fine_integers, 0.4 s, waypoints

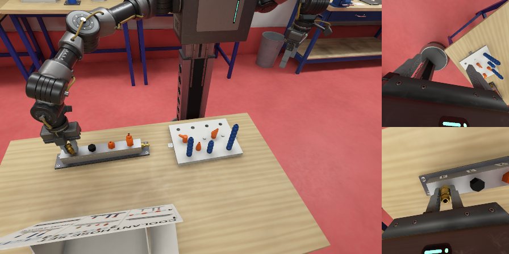R 491 -690 66, 0 0 -100, 2 100 0, 23. L 430 197 337, 0 0 -100, 60 -80 0, 110. Base. Camera 1070 -437 729, -65 25 -72, 28 96 8
49106,-68985,6568,-351,-31392,-32,2339,42991,19657,33749,29813,9893,32,11000,0,0,0

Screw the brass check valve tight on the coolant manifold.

49117,-69004,6539,-14049,-28088,-57,38,42989,19713,33741,29808,9893,30,11000,8,-2,3
